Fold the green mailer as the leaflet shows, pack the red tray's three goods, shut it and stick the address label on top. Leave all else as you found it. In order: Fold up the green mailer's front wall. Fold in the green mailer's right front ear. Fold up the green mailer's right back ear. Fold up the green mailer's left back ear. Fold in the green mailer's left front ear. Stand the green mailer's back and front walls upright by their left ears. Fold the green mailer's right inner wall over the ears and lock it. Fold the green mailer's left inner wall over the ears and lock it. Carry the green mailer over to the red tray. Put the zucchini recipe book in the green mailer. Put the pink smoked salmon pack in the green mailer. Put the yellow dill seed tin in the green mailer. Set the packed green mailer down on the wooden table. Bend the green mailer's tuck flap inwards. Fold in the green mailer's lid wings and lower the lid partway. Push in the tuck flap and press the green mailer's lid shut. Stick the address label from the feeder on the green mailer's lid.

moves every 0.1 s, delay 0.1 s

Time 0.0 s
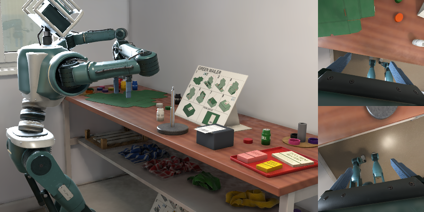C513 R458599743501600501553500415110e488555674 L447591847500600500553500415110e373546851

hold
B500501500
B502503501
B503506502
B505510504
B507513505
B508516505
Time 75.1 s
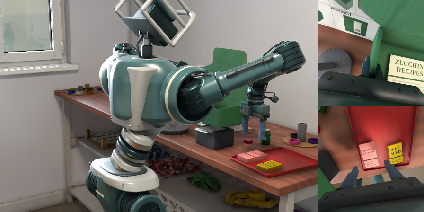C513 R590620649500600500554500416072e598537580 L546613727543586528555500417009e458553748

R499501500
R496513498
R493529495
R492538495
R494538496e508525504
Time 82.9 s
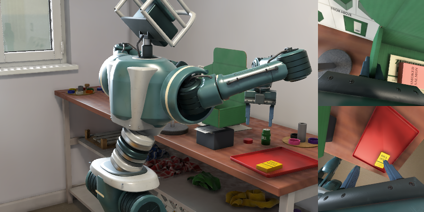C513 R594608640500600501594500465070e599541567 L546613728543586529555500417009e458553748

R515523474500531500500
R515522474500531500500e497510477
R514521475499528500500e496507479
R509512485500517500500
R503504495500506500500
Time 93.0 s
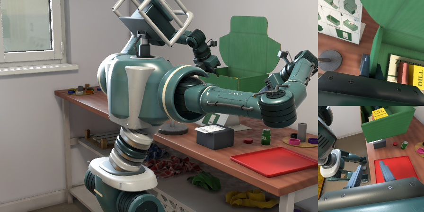C513 R589576621457564563583500556049e577564524 L559578706543586528555500417009e480530740

B500515500
B501516500
B501517500
B501519499
B501521499
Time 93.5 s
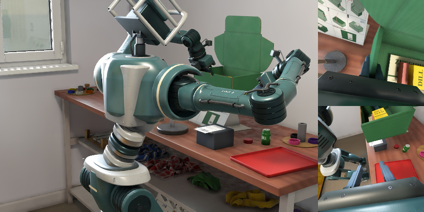C513 R585576628457564563583500556049e572564531 L555578713543586528555500417009e476530747

B501522500
B500523500
B500525500
B501526500
B501527500
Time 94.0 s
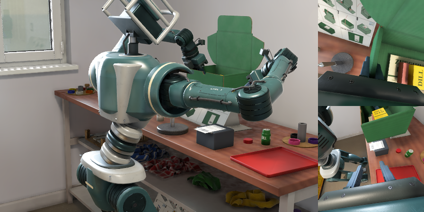C513 R578576639457564563583500556049e565564541 L548578724543586528555500416009e469530758

B501528499
B501529499
B501531500
B501532500
B502533500
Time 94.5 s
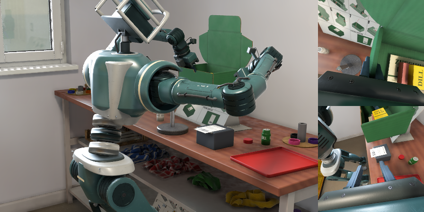C513 R569576652457564563583500556049e557564554 L539578738543586528555500416009e461530771

B502533500
B501534500
B501535499
B501537499
B501537500
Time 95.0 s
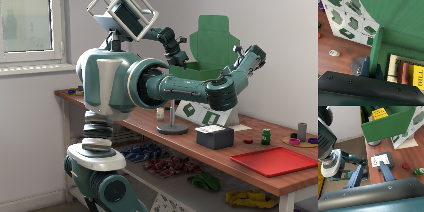C513 R559576668457564564583500555049e547564570 L529578754543586528555500416009e451530787

B501538500
B502538499
B502538499
B501539500
B501540500
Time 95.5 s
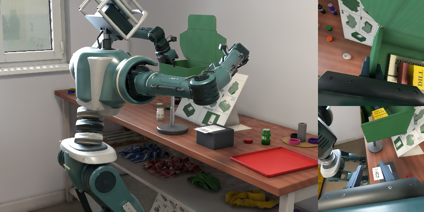C513 R548576686457564564583500555049e536564588 L518578772543586528555500416009e441530805

B501540500
B502540500
B502540499
B501540499
B501540500
